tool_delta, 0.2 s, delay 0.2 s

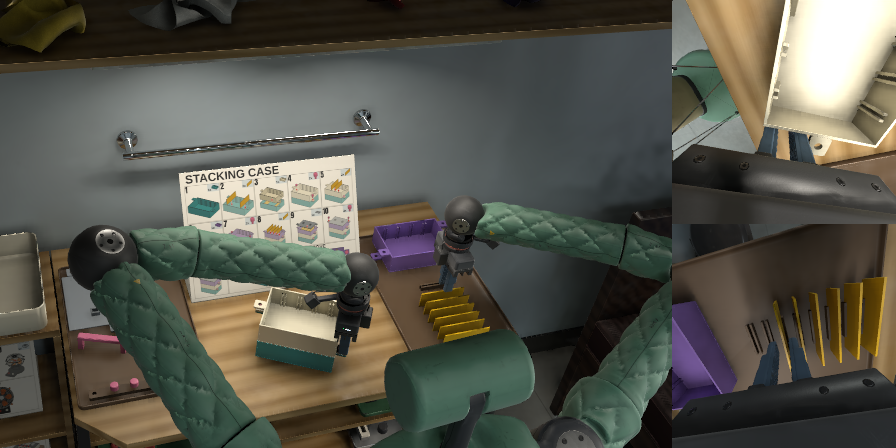R 420 1384 1490, 0 100 0, 33 0 -95, 16. L 176 1381 1266, 0 100 0, 16 0 99, 15. Camera 1455, 7 64 77, 99 -11 0

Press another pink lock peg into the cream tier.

R500499500 L502500499500500500485
